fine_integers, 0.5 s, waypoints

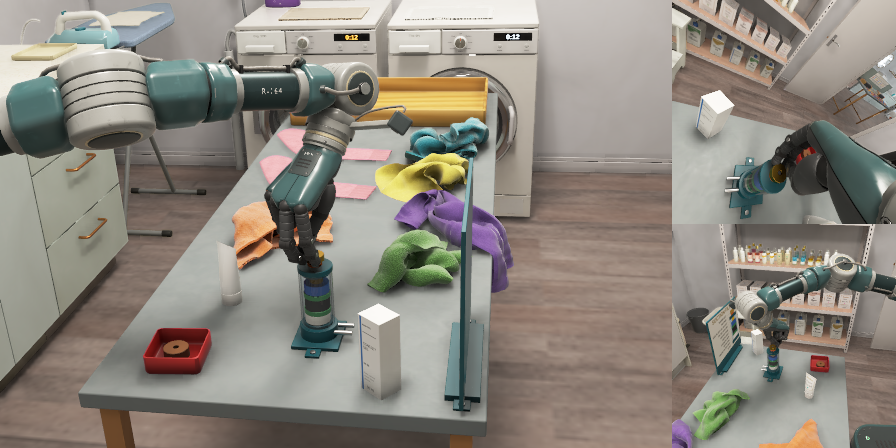R 607 -105 131, -1 -1 -100, -61 -80 1, 0, tips 4 55 116, 26 53 124, 7 57 125, -10 43 56, -22 42 51. Base. Camera 656 -1122 629, -1 91 -41, 100 -1 -5
60652,-10487,13097,29649,-10013,-64,0,382,5481,11581,2585,5302,12421,693,5677,12509,-1009,4317,5583,-2203,4235,5090,0,0,0

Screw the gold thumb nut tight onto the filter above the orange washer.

61004,-9786,12977,28002,-14195,-70,0,1845,7253,10703,2010,3757,11736,468,3370,11338,-1038,4256,5608,-2149,4191,5120,16,-2,4
